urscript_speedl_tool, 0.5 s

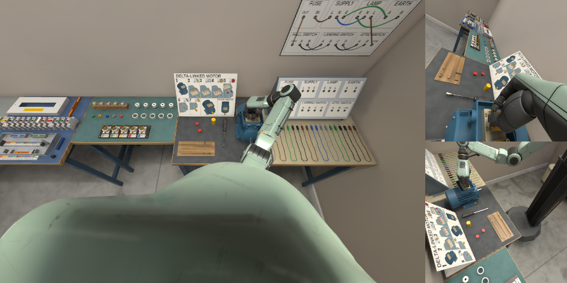R 218 707 558, -5 100 3, -86 -5 50, 0, tips 21 44 149, 22 68 150, 8 55 75, -13 51 68. Base. Camera 914, 0 88 48, 100 0 0

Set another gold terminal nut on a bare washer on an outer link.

speedl(in_tool([0.000, -0.001, 0.006, 0.00, 0.00, 0.00]), a=5)
rq_move(255)
set_thumb([0.000, 0.000, 0.000])
set_index([0.000, 0.000, 0.000])
set_middle([0.000, 0.000, 0.000])
set_ring([0.000, 0.000, 0.000])
set_base([0.000, 0.000, 0.000])
